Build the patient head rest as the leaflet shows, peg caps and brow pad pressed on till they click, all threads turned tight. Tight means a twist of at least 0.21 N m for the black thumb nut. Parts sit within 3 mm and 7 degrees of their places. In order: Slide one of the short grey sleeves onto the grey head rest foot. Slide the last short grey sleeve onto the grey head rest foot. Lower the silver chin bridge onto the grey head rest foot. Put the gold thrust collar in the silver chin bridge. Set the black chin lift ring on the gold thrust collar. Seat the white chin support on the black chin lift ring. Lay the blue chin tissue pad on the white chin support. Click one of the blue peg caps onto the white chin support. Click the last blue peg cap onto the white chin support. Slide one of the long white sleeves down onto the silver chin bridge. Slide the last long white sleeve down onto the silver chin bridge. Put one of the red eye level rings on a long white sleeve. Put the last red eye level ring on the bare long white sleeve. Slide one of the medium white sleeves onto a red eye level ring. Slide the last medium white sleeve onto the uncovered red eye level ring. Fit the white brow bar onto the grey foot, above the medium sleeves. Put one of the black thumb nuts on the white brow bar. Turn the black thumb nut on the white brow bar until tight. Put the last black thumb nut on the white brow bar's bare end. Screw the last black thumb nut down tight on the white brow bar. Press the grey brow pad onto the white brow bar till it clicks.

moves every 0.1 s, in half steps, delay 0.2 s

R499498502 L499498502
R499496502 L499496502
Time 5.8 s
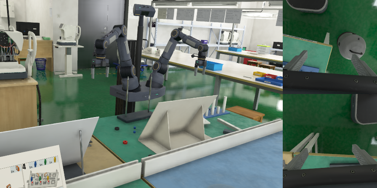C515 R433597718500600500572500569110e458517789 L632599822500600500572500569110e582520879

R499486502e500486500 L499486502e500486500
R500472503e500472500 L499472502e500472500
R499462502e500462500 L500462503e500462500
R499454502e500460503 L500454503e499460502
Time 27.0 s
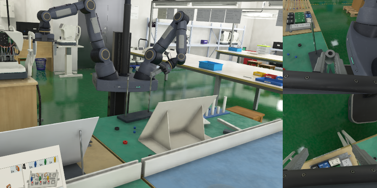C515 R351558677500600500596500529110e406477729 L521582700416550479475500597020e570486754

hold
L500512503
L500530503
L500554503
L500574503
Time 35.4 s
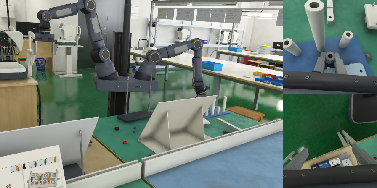C515 R352557677500600500596500529110e406477729 L633649726524571434406500465020e606530772

hold
R508502499500496500500 L500482500
R524506496500492500500 L497462500
R546510494500484500500 L488440496500504500500
R566514492500476500500 L478424490500510500500
R583516490500470500500 L454426481500520500500
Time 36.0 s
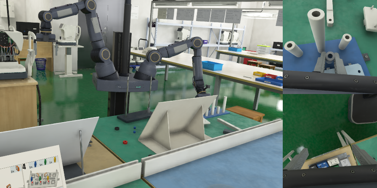C515 R354558677500600500595500531110e407477730 L633645726524571434406500465019e604526772

R596518490500466500500 L430436469500530500500
R600516494500466500500 L418450462499534502500
R602516495501466498500 L412458462499536502500
R603514496500464497500 L409462462499538502500
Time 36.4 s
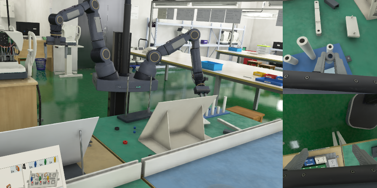C515 R372562674500600500586500551110e411476737 L624629721515571431402500479019e597512769

R602512501498464499500 L411462461500538500500
R605510508500464500500 L408460461500538500500
R601508512501466498500e502502523 L411462464500538500500
R601506515500466497500 L411462464499538502500
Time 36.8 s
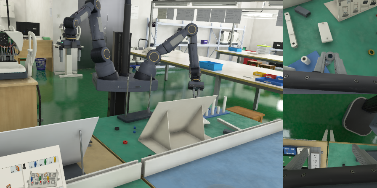C515 R395565674499600500569500572110e413476744 L604621713496571430400500506019e591503766

R600506520500464497500 L411462464499538502500
R601506525500464497500 L409460462500538500500
R601508528501466498500 L409460462500538500500
R601510528501466498500 L411460466500538500500
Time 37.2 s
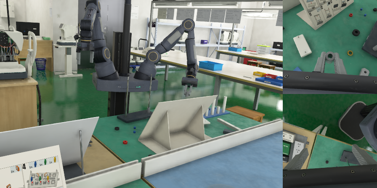C515 R417567677499600500547500588110e412477749 L585612705476571434406500534019e584496762

R598512528500466497500 L413462468499538502500
R597514530500466497500 L413462465499536502500
R598516531501466498500 L413460465500536500500
R593516529501468498500 L414460466500536500500
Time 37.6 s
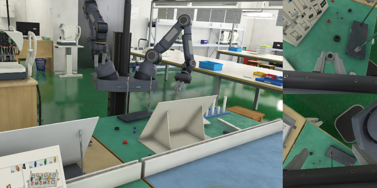C515 R440569683499600500522500597110e407478746 L565604697458571443420500560019e577490758

R582516526500472497500 L414462469499538502500
R569512523500476497500 L414462469499538502500
R555510519501482498500 L414460469500536500500
R536506513501488498500 L414460469500536500500
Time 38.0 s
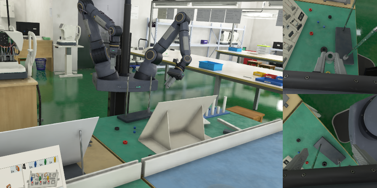C515 R459573689499600500498500600110e403478729 L546596690444571457440500580019e572487754

R519504508501494498500 L416462470499536502500
R509502505 L416462470499538502500
R503500503500498497500 L414460469500538500500e497508456
L416460470500536500500
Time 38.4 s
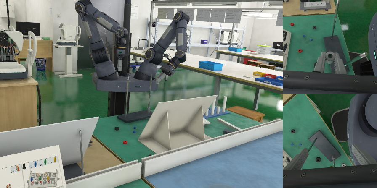C515 R468574692499600500488500599110e403480716 L528587682434571475464500593019e569486748

R499498502500500500500 L417460472499536502500
L422462473499536502500
L429468473500532500500
L440472479500526500500
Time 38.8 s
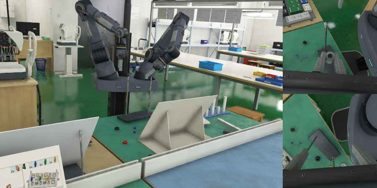C515 R469574692500600500487500599110e403480715 L509579675430571495492500600019e567488737

L453476485499520502500
L469484490499514502500
L481490495500508500500
L491496498
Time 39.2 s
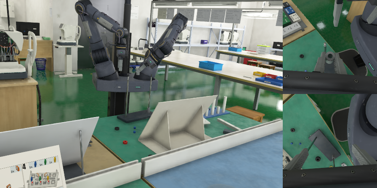C515 R468574692500600500487500599110e403480715 L496573670430571509513500599019e563491727

hold
hold
hold
L500498503
hold
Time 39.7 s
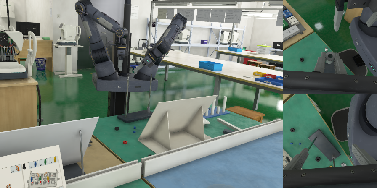C515 R469574692500600500487500599110e403480715 L493572669430571512516500599019e562491724

R499498504 L500498503
hold
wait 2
L483502502
L467504499
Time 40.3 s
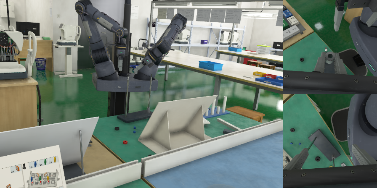C515 R468574692500600500487500599110e403480716 L493572669430571512516500599019e562491725

L454508499
L453510498
L466516498
L483524499
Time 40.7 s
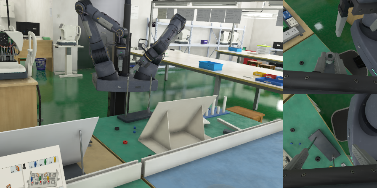C515 R468574692500600500487500599110e403480716 L486573669430571512517499599019e560492722

L496528502
L500530503
L500524503
L500516503
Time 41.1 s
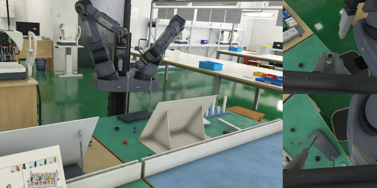C515 R468574692500600500487500599110e403480716 L482579669430571512516500599019e559494717

L500506503
R499500502 L500504503
hold
hold
L502502501
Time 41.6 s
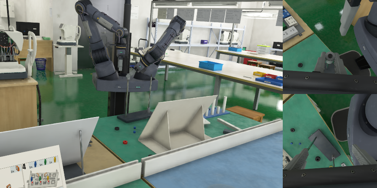C515 R468574692500600500487500599110e403480716 L482581669430570512516500599019e559495715

L504500501
L501500506
L495500509
L493500505
L496500499500502500500
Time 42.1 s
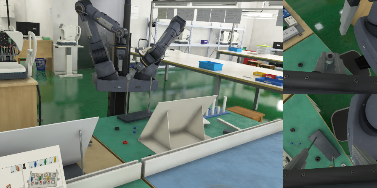C515 R468574692500600500487500599110e403480716 L483581668430571511516500599019e559495716

L501500498
L506500502
L503500505
L497498507
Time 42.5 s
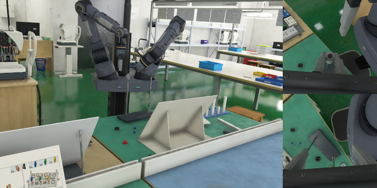C515 R468574692500600500487500599110e403480716 L482581668430571512517500599019e559495715

L496498505
L498498499
L500500500
L502502504
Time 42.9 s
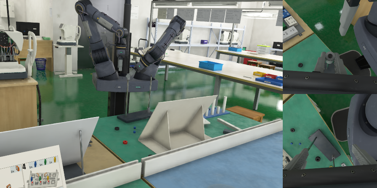C515 R468574692500600500487500599110e403480716 L482581668430571512517500599019e559495715

hold
hold
L500512503
L500530503
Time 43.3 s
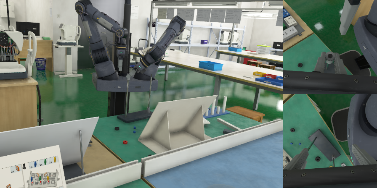C515 R468574692500600500487500599110e403480716 L482582668430571512517500599019e559495715

L500556503
L500576503
L500584503e514552452
L500588503
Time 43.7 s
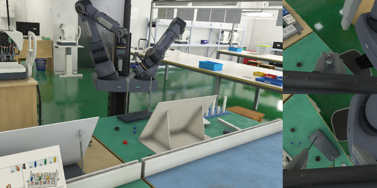C515 R468574692500600500487500599110e403480716 L482589668430571512517500599019e559498711

L500588503
L500588503
L500590503
L502586504
